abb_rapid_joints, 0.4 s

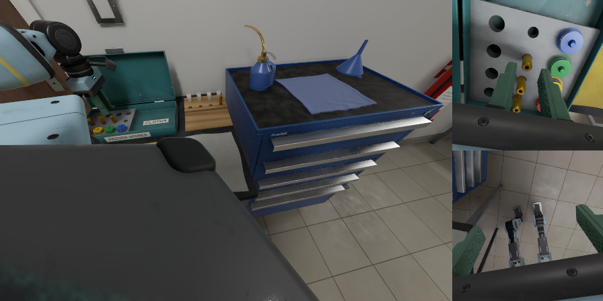R joints 154 21 -84 73 -63 115 -120, 499 -118 346, 1 0 -100, 0 -100 0, 110. L joints 113 136 -78 102 97 -94 -57, 100 698 86, 1 1 -100, -41 -91 -1, 27. Torso joints 357. Base. Head 54 49. Camera 177 64 395, 38 54 -75, 81 -58 0
T_ROB_R: MoveAbsJ [154.4,20.5,-83.6,72.7,-63.4,114.9,-120.0], vmax, fine, tool0;
T_ROB_R: g_MoveTo 110.0;
T_ROB_L: MoveAbsJ [112.7,135.6,-78.1,101.8,96.8,-94.4,-57.5], vmax, fine, tool0;
T_ROB_L: g_MoveTo 26.9;
Set_torso [356.6];
Set_base [0.0,0.0,0.0];
Set_head [54.4,48.8];

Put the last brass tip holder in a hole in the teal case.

T_ROB_L: MoveAbsJ [110.8,129.3,-72.2,105.1,98.5,-97.6,-47.2], vmax, fine, tool0;
Set_base [0.1,-0.2,0.0];
